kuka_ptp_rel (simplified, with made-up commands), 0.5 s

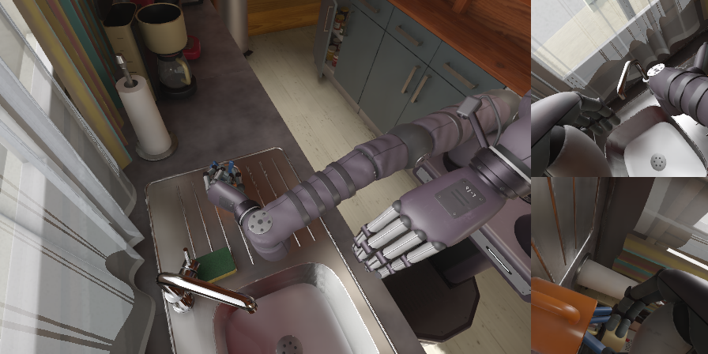R joints -11 80 -17 27 91 -81 -154, 768 -346 997, -36 -91 -21, 91 -39 11, 17, tips 14 26 140, 23 58 140, 6 58 141, -9 37 58, -23 35 52. L joints -40 17 -4 100 -47 51 56, 594 17 1208, 0 0 -100, -100 0 0, 114, tips 15 24 137, 21 -109 141, 4 -109 141, -13 -110 136, -28 -111 118. Torso joints 541. Camera 860 102 1608, -24 -53 -82, -92 38 3

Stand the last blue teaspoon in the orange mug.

R: PTP_REL {A1 -0.91, A2 3.54, A3 1.48, A4 -14.06, A5 0.32, A6 -2.44, A7 -10.94}
R: GRIP(50.2)
R: SET_thumb({thumb_x 0.9, thumb_y -11.1, thumb_z -0.1})
R: SET_index({index_x -0.4, index_y 10.4, index_z 0.5})
R: SET_middle({middle_x -0.1, middle_y 10.5, middle_z -0.6})
R: SET_ring({ring_x 0.1, ring_y -3.2, ring_z 9.7})
R: SET_little({little_x 0.5, little_y -2.3, little_z 8.2})
